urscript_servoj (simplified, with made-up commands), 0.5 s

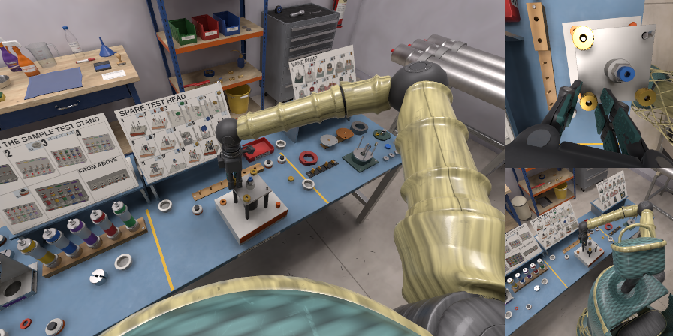R joints 95 39 65 110 -94 -69 165, 679 -113 209, 0 0 -100, -100 7 0, 35. Torso joints 848. Head -16 48. Camera 126 -23 894, 64 -19 -74, -28 -96 0
servoj([1.6592, 0.6755, 1.1421, 1.9129, -1.6359, -1.1958, 2.8776])
rq_move(176)
set_torso([0.848])
set_head([-0.2838, 0.8369])

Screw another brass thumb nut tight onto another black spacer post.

servoj([1.6824, 0.6735, 1.1241, 1.9166, -1.6183, -1.1834, 2.1949])
set_torso([0.842])
